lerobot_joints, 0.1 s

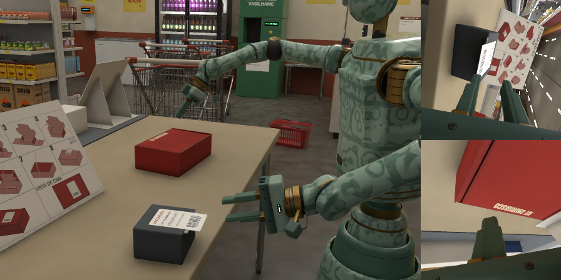R joints 109 35 -114 73 103 -47 34, 708 -222 152, 54 20 -81, -35 94 0, 0. L joints 95 92 -125 111 -63 -31 69, 506 457 114, 96 -14 -25, 24 -4 97, 30. Torso joints 284. Base. Camera 514 1218 502, 5 -95 -29, -100 -6 2
{"right_j1.pos": 108.7, "right_j2.pos": 35.0, "right_j3.pos": -114.2, "right_j4.pos": 73.0, "right_j5.pos": 102.8, "right_j6.pos": -46.9, "right_j7.pos": 33.8, "right_grip.pos": 0, "left_j1.pos": 94.8, "left_j2.pos": 92.4, "left_j3.pos": -125.1, "left_j4.pos": 111.2, "left_j5.pos": -62.5, "left_j6.pos": -30.8, "left_j7.pos": 68.7, "left_grip.pos": 28, "t1.pos": 283.9, "forward.pos": 0.0, "left.pos": 0.0, "turn_left.pos": 0.0}

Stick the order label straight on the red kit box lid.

{"right_j1.pos": 108.6, "right_j2.pos": 34.9, "right_j3.pos": -114.2, "right_j4.pos": 72.7, "right_j5.pos": 103.0, "right_j6.pos": -46.9, "right_j7.pos": 33.6, "right_grip.pos": 0, "left_j1.pos": 87.8, "left_j2.pos": 82.4, "left_j3.pos": -127.8, "left_j4.pos": 101.7, "left_j5.pos": -65.7, "left_j6.pos": -50.6, "left_j7.pos": 85.5, "left_grip.pos": 28, "t1.pos": 283.8, "forward.pos": 0.1, "left.pos": 0.1, "turn_left.pos": 0.0}
